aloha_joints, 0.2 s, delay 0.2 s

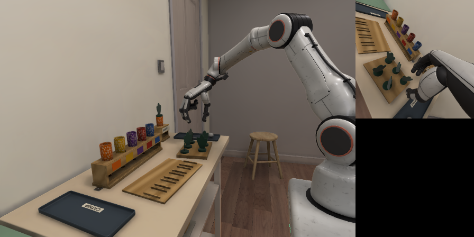R joints 44 29 77 15 83 -115, 599 -331 900, 0 0 -100, 83 56 0, 59, tips 21 26 176, 34 107 178, 9 107 178, -14 57 94, -30 55 84. Torso joints 356. Base. Camera 227 621 1103, 44 -88 -19, -90 -44 -4
[0.767, 0.504, 1.347, 0.263, 1.453, -2.001, 0.44, 0.021, 0.026, 0.176, 0.034, 0.107, 0.178, 0.009, 0.107, 0.178, -0.014, 0.057, 0.094, -0.030, 0.055, 0.084, 0.356, 0.000, 0.000, 0.000]

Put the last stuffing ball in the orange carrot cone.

[0.887, 0.687, 1.166, 0.221, 1.545, -2.130, 0.43, 0.021, 0.027, 0.176, 0.034, 0.107, 0.178, 0.009, 0.107, 0.178, -0.014, 0.057, 0.094, -0.030, 0.056, 0.084, 0.356, 0.000, 0.000, 0.000]
